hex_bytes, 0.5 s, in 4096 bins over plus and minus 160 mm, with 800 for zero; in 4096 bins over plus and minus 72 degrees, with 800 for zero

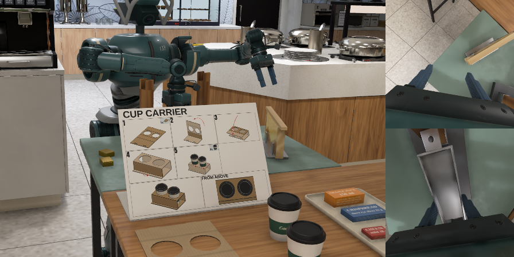R -49 461 1684, 0 100 0, 70 0 -71, 53. L 334 350 1979, 32 90 -29, -66 -1 -76, 80. Base. Camera 572, 1 27 96, 100 -3 0

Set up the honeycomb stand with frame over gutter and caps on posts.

7FB80788E805805807A2E800800800800800800468800800800
